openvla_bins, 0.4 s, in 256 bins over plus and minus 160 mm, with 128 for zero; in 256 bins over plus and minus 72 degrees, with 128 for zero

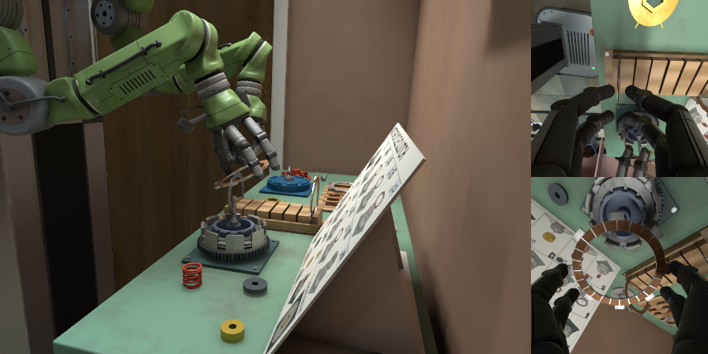R -29 -17 712, 40 89 22, -46 -2 89, 119, tips 18 -68 146, 18 67 147, -18 62 147, -18 -63 148. L -58 -42 889, -12 99 1, 96 12 -26, 12, tips 18 14 147, 18 -14 146, -18 -14 147, -18 14 146. Base. Camera 306, 2 -97 -23

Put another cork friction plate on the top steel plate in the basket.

120 142 120 127 122 157 210 128 128 128 128 128 128 128 129 128 128 127 128 127 136 129 128 128 128 24 128 128 128 128 128 128 128 128 128 128 128 128 128 128 128
